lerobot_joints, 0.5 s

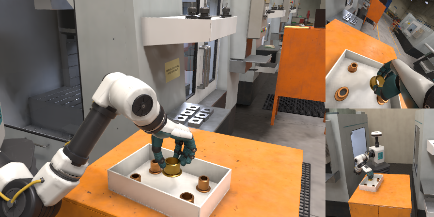R joints 51 50 96 67 -103 -6, 511 -435 95, 5 7 -100, 93 36 7, 31, tips 16 27 124, 21 72 125, 4 74 125, -12 66 122, -27 68 110. Torso joints 380. Camera 288 -1018 452, 31 89 -34, 95 -33 1
{"j1.pos": 50.9, "j2.pos": 50.1, "j3.pos": 96.0, "j4.pos": 66.9, "j5.pos": -103.4, "j6.pos": -6.3, "grip.pos": 32, "thumb_x.pos": 15.9, "thumb_y.pos": 26.5, "thumb_z.pos": 123.6, "index_x.pos": 20.6, "index_y.pos": 71.5, "index_z.pos": 125.3, "middle_x.pos": 3.5, "middle_y.pos": 73.7, "middle_z.pos": 125.2, "ring_x.pos": -12.3, "ring_y.pos": 66.3, "ring_z.pos": 121.7, "little_x.pos": -27.4, "little_y.pos": 68.2, "little_z.pos": 109.6, "t1.pos": 380.3}

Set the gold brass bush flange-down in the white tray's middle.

{"j1.pos": 45.6, "j2.pos": 50.4, "j3.pos": 101.6, "j4.pos": 67.0, "j5.pos": -100.4, "j6.pos": -1.7, "grip.pos": 17, "thumb_x.pos": 17.0, "thumb_y.pos": 43.1, "thumb_z.pos": 119.1, "index_x.pos": 20.2, "index_y.pos": 60.6, "index_z.pos": 123.0, "middle_x.pos": 4.0, "middle_y.pos": 66.0, "middle_z.pos": 123.1, "ring_x.pos": -12.3, "ring_y.pos": 66.2, "ring_z.pos": 121.7, "little_x.pos": -27.3, "little_y.pos": 68.1, "little_z.pos": 109.6, "t1.pos": 380.3}
